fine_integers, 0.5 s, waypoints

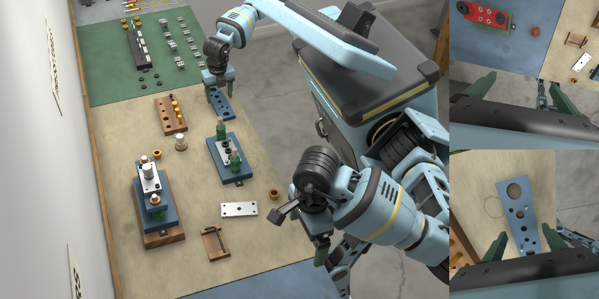R 323 -433 920, 0 0 -100, -100 -4 0, 71. L 376 398 1204, 0 0 -100, 0 -100 0, 110. Base. Camera 679 897 2060, -18 -67 -72, -95 30 -4
32334,-43304,91954,22620,-21798,-34,7148,37600,39798,120423,31394,10,-36,11000,0,0,0

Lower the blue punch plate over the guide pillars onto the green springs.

32395,-43349,89408,22615,-21796,-25,7148,37616,39789,120419,31395,9,-38,11000,-1,-12,0
